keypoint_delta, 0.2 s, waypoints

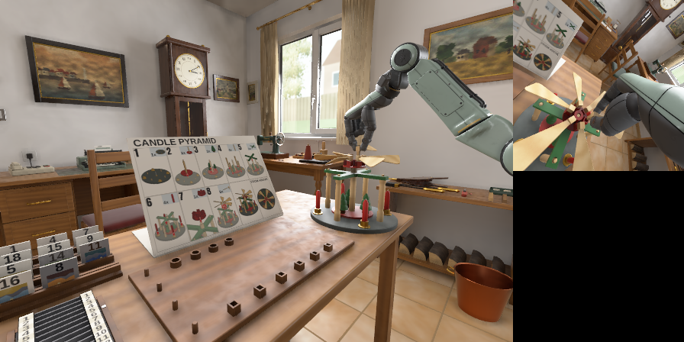R 326 41 760, 5 100 3, -56 0 83, 0, tips 19 42 148, 22 68 150, 8 54 75, -13 51 68. Camera 273, 0 16 99, 100 1 0

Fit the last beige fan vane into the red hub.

R499502500501500501501500501t501516495i503482493m500500500r500499500
